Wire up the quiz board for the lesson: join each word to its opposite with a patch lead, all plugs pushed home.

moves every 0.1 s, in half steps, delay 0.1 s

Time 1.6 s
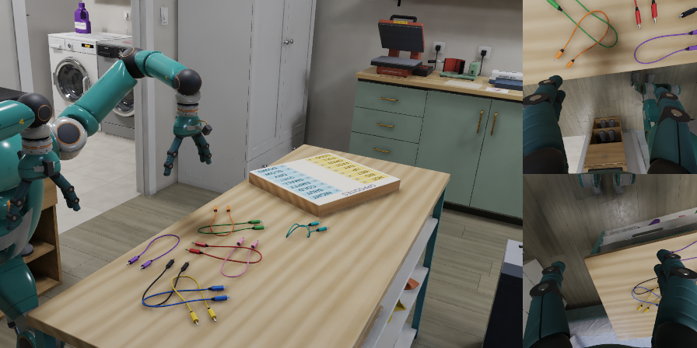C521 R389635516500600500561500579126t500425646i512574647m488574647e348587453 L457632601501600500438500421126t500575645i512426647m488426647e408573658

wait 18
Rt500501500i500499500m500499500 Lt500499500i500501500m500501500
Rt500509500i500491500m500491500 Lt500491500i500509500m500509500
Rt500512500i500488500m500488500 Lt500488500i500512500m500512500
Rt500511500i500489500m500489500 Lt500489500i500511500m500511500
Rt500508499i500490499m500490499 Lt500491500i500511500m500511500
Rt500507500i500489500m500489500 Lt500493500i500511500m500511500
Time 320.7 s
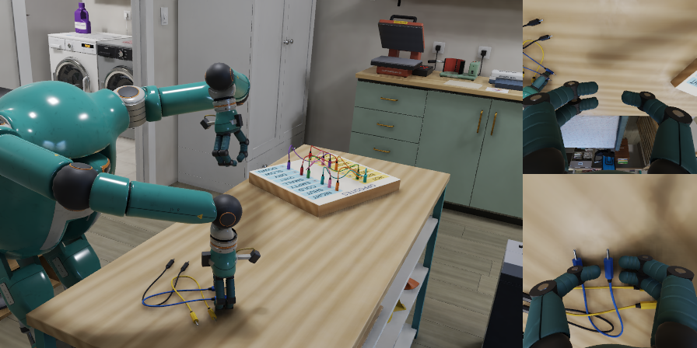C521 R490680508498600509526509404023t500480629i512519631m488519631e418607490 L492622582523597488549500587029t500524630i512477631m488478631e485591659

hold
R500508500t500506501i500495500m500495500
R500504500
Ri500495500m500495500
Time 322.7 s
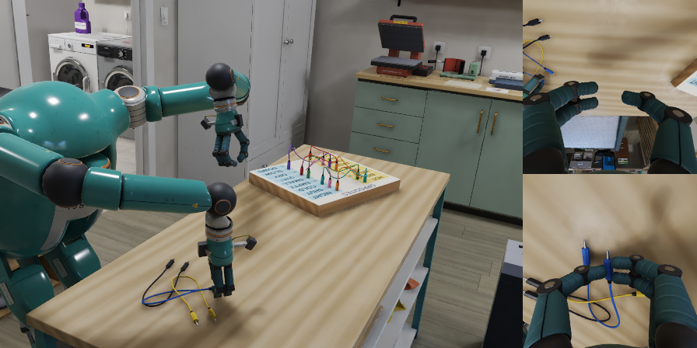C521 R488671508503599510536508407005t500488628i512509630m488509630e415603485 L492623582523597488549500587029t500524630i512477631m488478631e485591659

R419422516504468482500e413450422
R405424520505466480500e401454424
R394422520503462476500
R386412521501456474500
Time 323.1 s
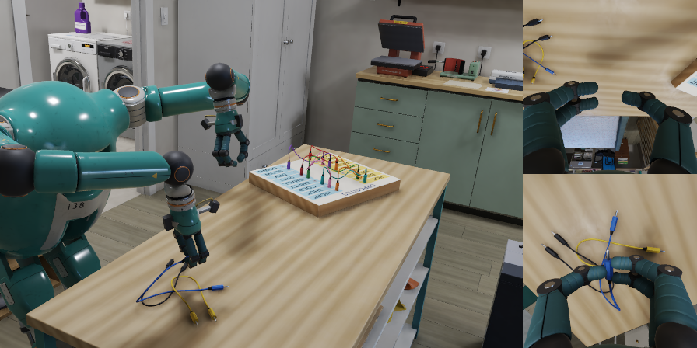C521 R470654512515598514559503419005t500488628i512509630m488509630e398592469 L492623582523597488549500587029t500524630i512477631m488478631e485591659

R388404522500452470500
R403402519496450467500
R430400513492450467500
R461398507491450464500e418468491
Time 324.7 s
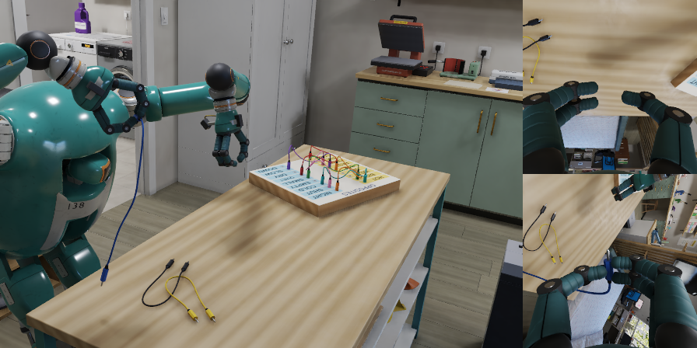C521 R444576516573559536547420537005t500488628i512509630m488509630e345574459 L492623582523597488549500587029t500524630i512477631m488478631e485591659

R500470500488490482500
R500486500493496491500
hold
hold
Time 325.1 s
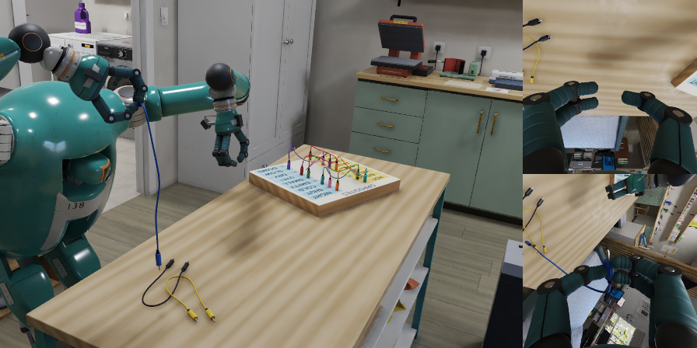C521 R444570516577553536535418546005t500488628i512509630m488509630e343574459 L492623582523597488549500587029t500524630i512477631m488478631e485591659

hold
hold
hold
hold
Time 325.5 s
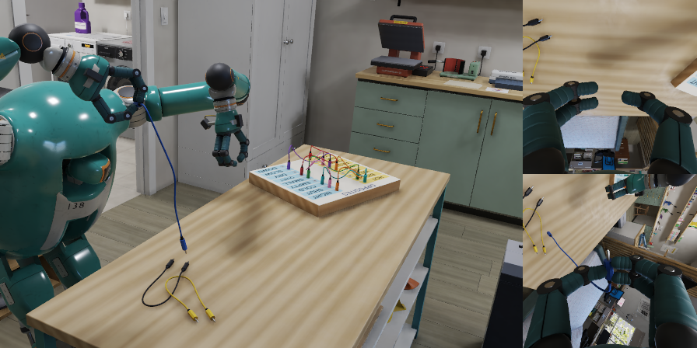C521 R444570516577553536535418546005t500488628i512509630m488509630e343574459 L492623582523597488549500587029t500524630i512477631m488478631e485591659

hold
hold
hold
hold
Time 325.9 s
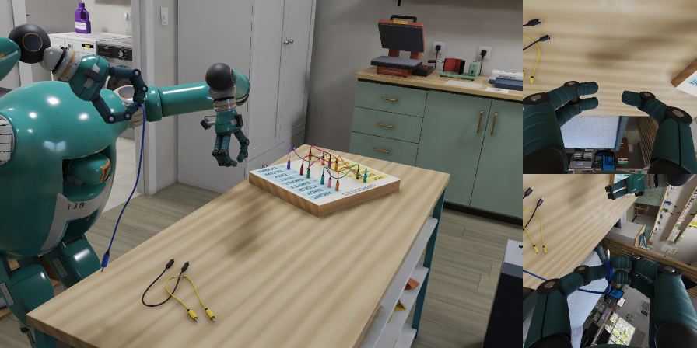C521 R444570516577553536535418545005t500488628i512509630m488509630e343574459 L492623582523597488549500587029t500524630i512477631m488478631e485591659

hold
hold
hold
hold
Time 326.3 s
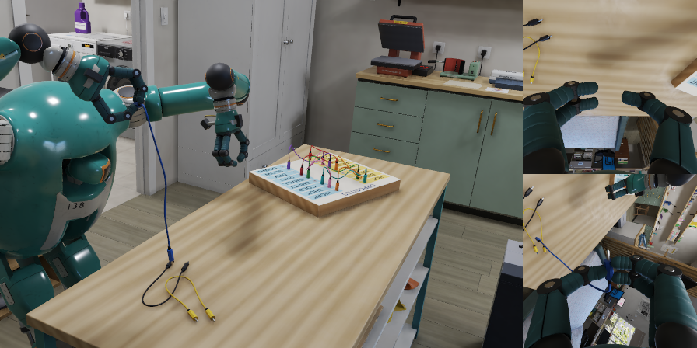C521 R444570516577553536535418545005t500488628i512509630m488509630e343574459 L492623582523597488549500587029t500524630i512477631m488478631e485591659

hold
hold
hold
hold
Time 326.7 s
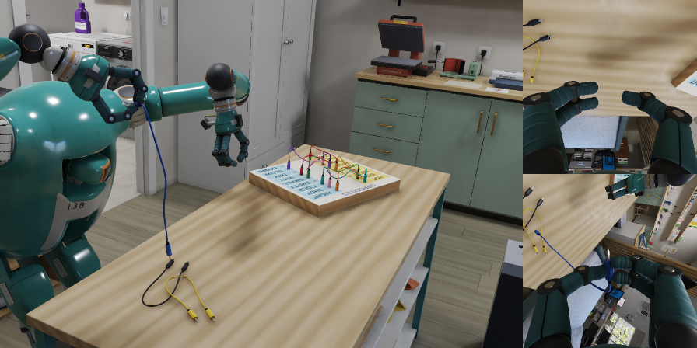C521 R444570516577553536535418545005t500488628i512509630m488509630e343574459 L492623582523597488549500587029t500524630i512477631m488478631e485591659

hold
hold
hold
hold
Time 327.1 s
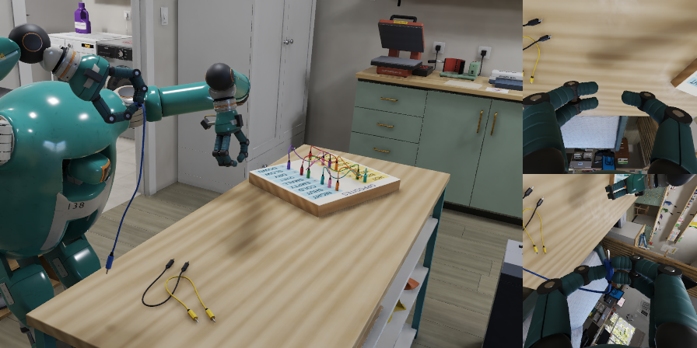C521 R444570516577553536535418545005t500488628i512509630m488509630e343574459 L492623582523597488549500587029t500524630i512477631m488478631e485591659

hold
hold
Rt500514490m500489495
hold
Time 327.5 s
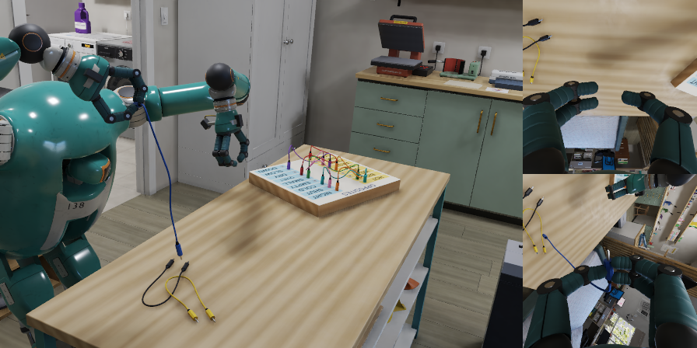C521 R444570516577553536535418545005t500488628i512509630m488509630e343574459 L492623582523597488549500587029t500524630i512477631m488478631e485591659

hold
hold
hold
hold
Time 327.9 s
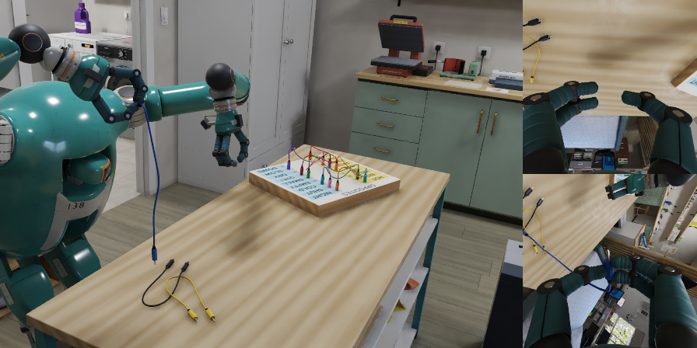C521 R444570516577553536535418545005t500488629i512509630m488509630e343574459 L492623582523597488549500587029t500524630i512477631m488478631e485591659

hold
hold
hold
hold
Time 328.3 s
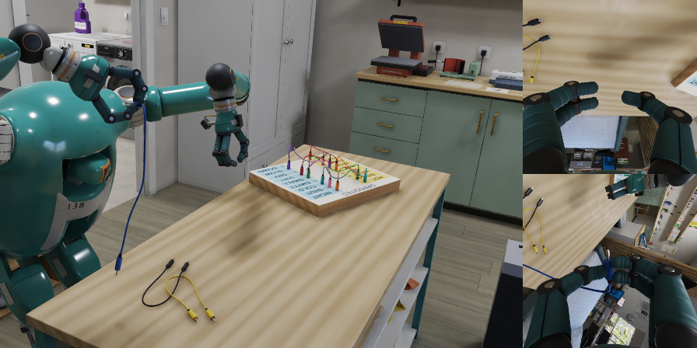C521 R444570516577553536535418545005t500488629i512509630m488509630e343574459 L492623582523597488549500587029t500524630i512477631m488478631e485591659

hold
hold
hold
hold
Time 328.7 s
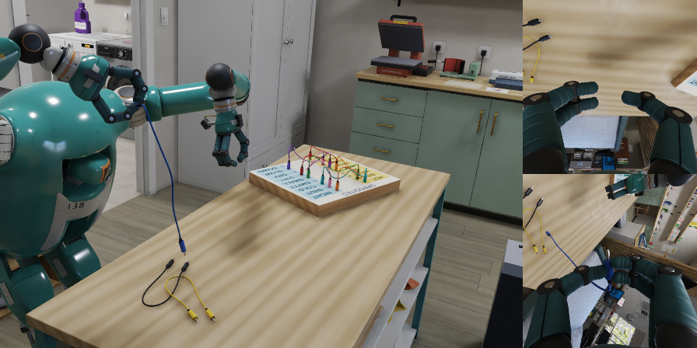C521 R444570516577553536535418545005t500488629i512509630m488509630e343574459 L492623582523597488549500587029t500524630i512477631m488478631e485591659

hold
hold
B500501500
B500503500
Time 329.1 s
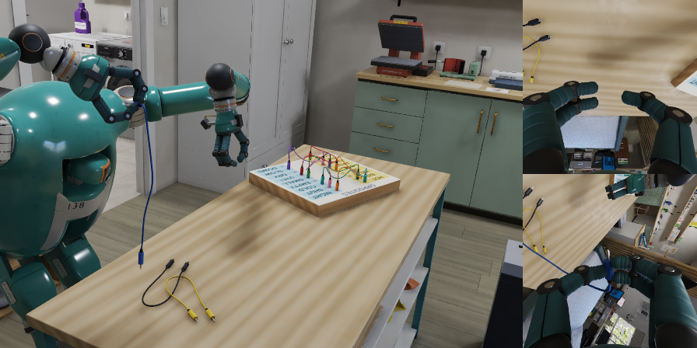C521 R444570516577553536535418545005t500488629i512509630m488509630e343574459 L492623582523597488549500587029t500524630i512477631m488478631e485591659

B500505500
Rt500515489i500489495 B500508500
B499510500
B499512500
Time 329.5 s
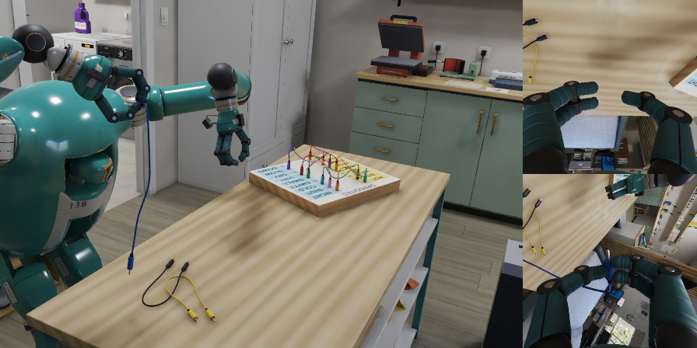C521 R445570518577553536535418545005t500488629i512509630m488509630e344574461 L493623584523597488549500587029t500524630i512477631m488478631e486591661

B500515500
B500517500
B499519500
B499521500
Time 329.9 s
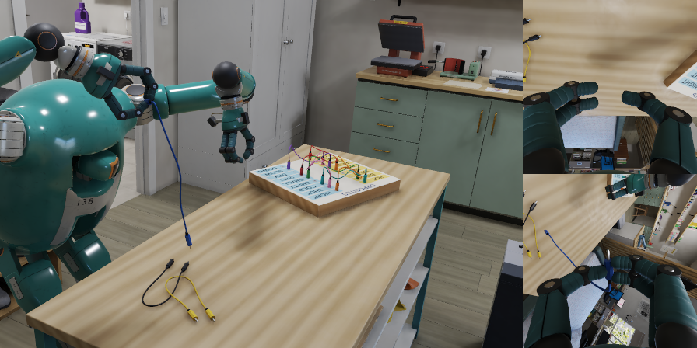C521 R449570524577553536535418545005t500488629i512509630m488509630e347574466 L496623590523597488549500587029t500524630i512477631m488478631e489591667

B499523500
B499525500
B499527500
B499528500
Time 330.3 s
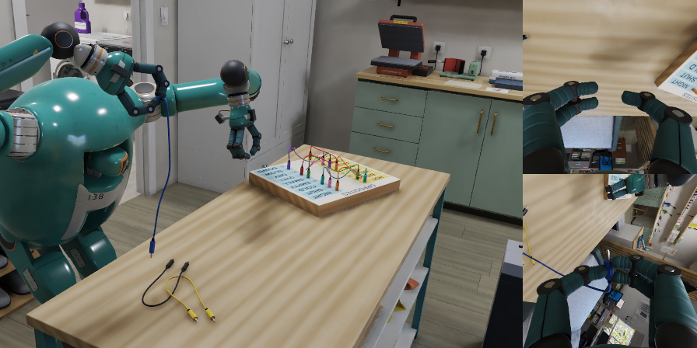C521 R453570534577553536535418545005t500488629i512509630m488509630e352574475 L501623599523597488549500587029t500524630i512477631m488478631e493591676

B499530500
B499532500
B499533500
B499534500
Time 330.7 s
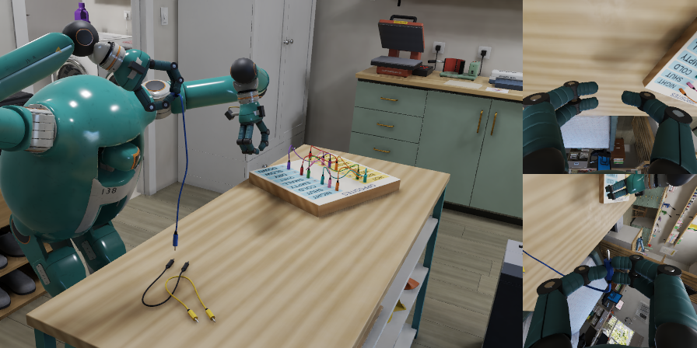C521 R459570546577553536535418545005t500488629i512509630m488509630e358574487 L507623611523597488549500587029t500524630i512477631m488478631e499591687

B499536500
B499537500
B499538500
B498538500
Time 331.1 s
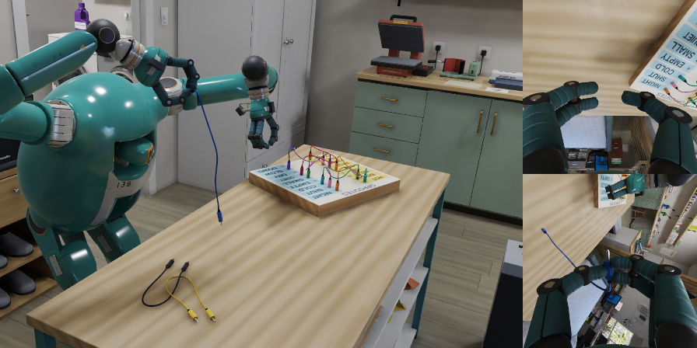C521 R466570560577553536535418545005t500488629i512509630m488509630e365574500 L514623625523597488549500587029t500524630i512477631m488478631e506591701

B498539500
B499539500
B499540500
B499541500
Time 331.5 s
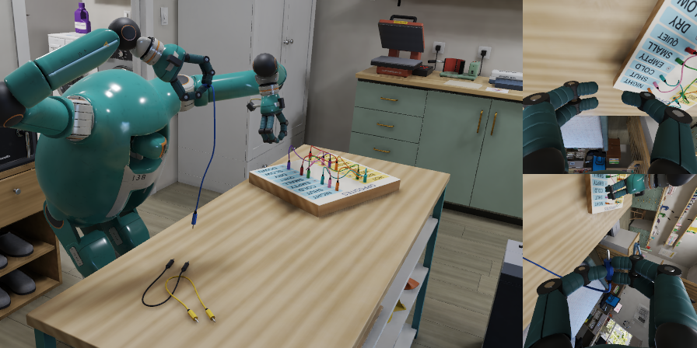C521 R474570575577553536535418545005t500488629i512509630m488509630e372574516 L522622641523597488549500587029t500524630i512477631m488478631e514591716

B499540500
B498540500
B498540500
B499540500
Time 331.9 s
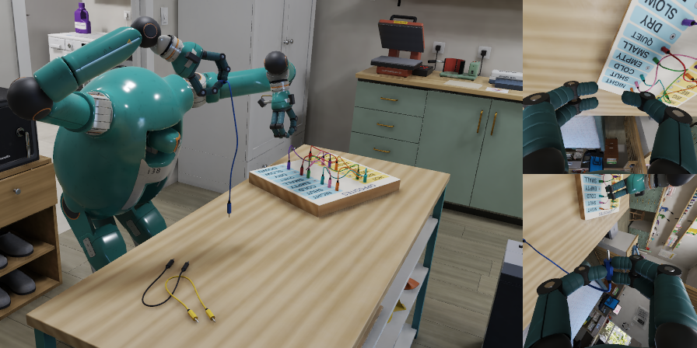C521 R482570590577553536535418545005t500488629i512509630m488509630e381574531 L530623656523597488549500587029t500524630i512477631m488478631e522591732

B499539500
B499539500
B499538500
B499537500
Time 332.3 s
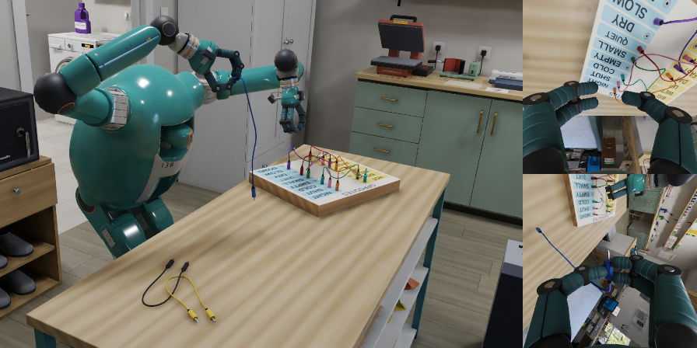C521 R489570604577553536535418545005t500488629i512509630m488509630e388574547 L537623670523597488549500587029t500524630i512477631m488478631e530591747

B498536500
B498535500
B499534500
B499532500
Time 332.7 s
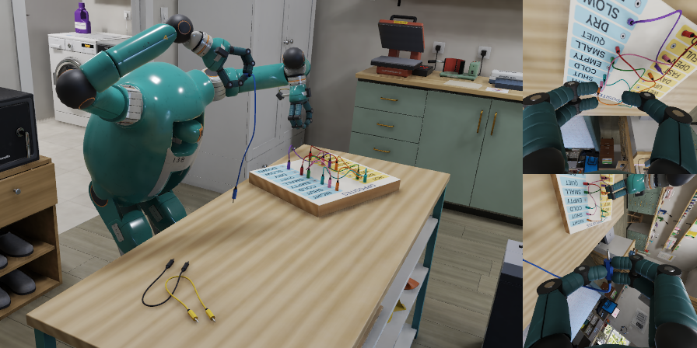C521 R497570620577553536535418546005t500488629i512509630m488509630e396574561 L545623686523597488549500587029t500524630i512477631m488478631e537591761

B499531500
B499529500
B499528500
B499526500
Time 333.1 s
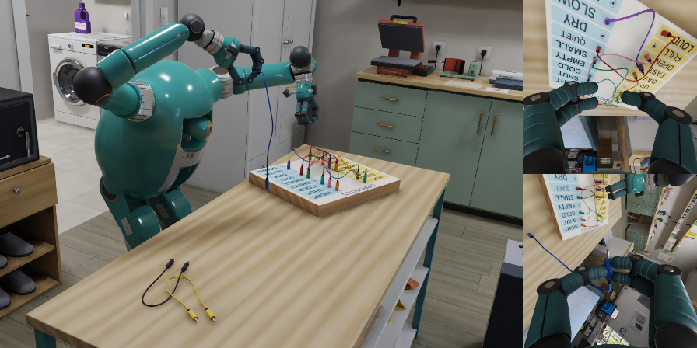C521 R503570632577553536535418545005t500488629i512509630m488509630e402574573 L551623697523597488549500587029t500524630i512477631m488478631e543591773

B499524500
B499521500
B500519500
B500518500
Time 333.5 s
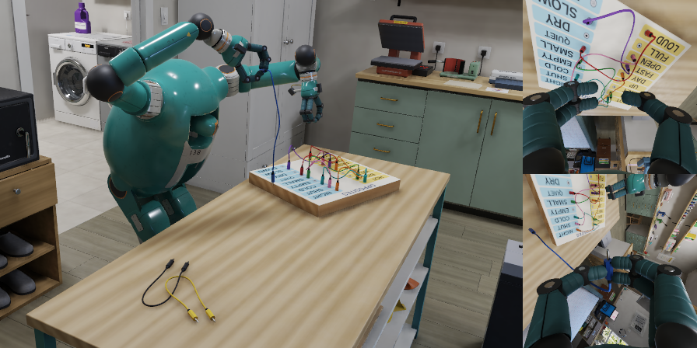C521 R508570641577553536535418546005t500488629i512509630m488509630e407574582 L556623706523597488549500587029t500524630i512477631m488478631e548591783

B500516500
B499513500
B499511500
B500508500
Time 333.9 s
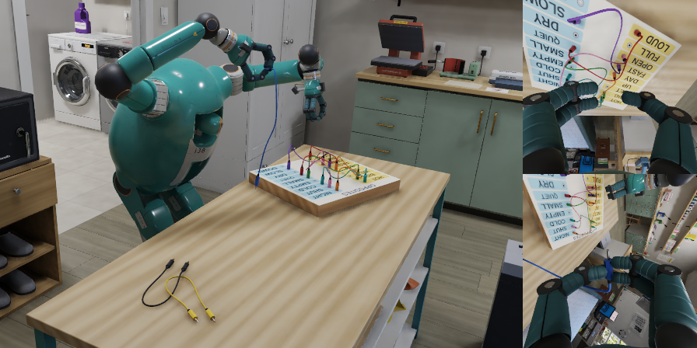C521 R511570646577553536535418546005t500488629i512509630m488509630e410574588 L559623712523597488549500587029t500524630i512477631m488478631e551591789

B500506500
B500504500
hold
hold
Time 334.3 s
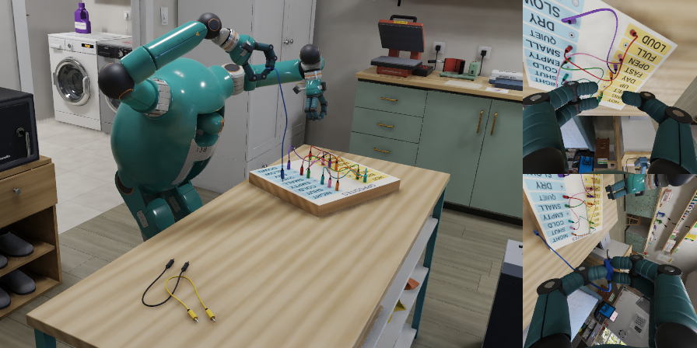C521 R512570648577553536535418546005t500488629i512509630m488509630e411574591 L560623714523597488549500587029t500524630i512477631m488478631e553591792

hold
hold
R500500502500498500500
hold
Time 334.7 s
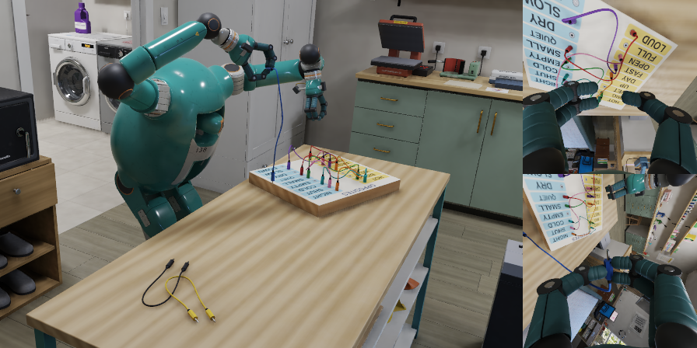C521 R512570648577553536535418545005t500488629i512509630m488509630e411574591 L560623714523597488549500587029t500524630i512477631m488478631e553591792

hold
hold
hold
hold
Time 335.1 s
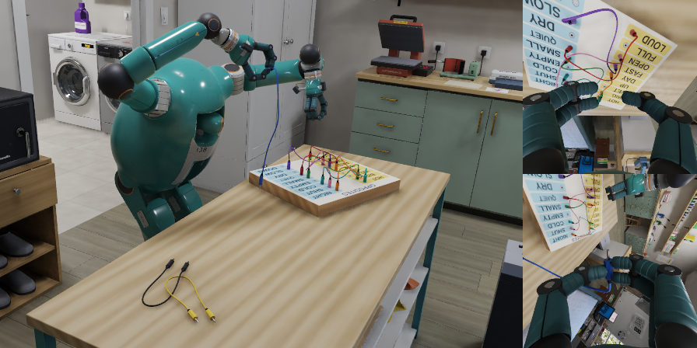C521 R512570648576553537535418546005t500488629i512509630m488509630e411574591 L560623714523597488549500587029t500524630i512477631m488478631e553591792

R519500511 L492500487
R538500521 L480502471500502500500
R555500529 L464512451498506500500
R558500534 L452522437498510498500e510492443
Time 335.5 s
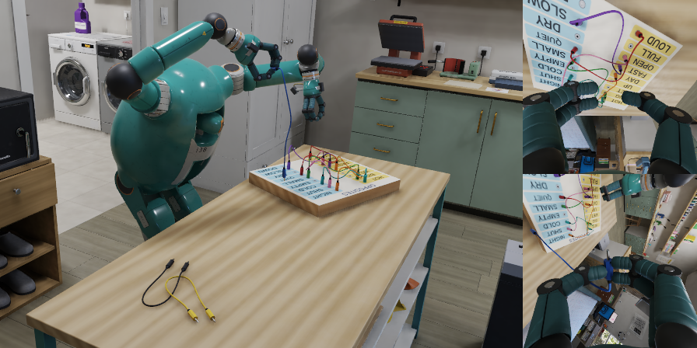C521 R517570651576553537535418546005t500488629i512509630m488509630e417574591 L557623710523597487550500587029t500524630i512477631m488478631e554591788

R543500526 L443526428497514496500e508490437
R526502516 L437522425495518495500e507502428
R532508516 L436522423494520497500e506512424
R547516526 L438524423495522495500e501512419
